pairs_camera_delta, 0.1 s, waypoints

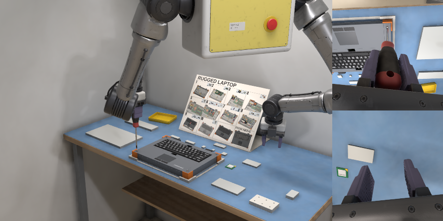R 435 130 1695, 7 87 49, 94 10 -31, 52. L -132 13 1765, 0 94 34, -58 -28 77, 31. Base. Camera 829, -1 -94 -34

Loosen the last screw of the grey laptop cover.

R: position x=+1 y=-1 z=+0 rotation rx=-0.1 ry=-0.4 rz=+0.2 | L: position x=+1 y=-5 z=+0 rotation rx=+0.4 ry=+41.0 rz=+14.5 grip=-31 | base forward=+0 left=+0 turn_left=+0.0
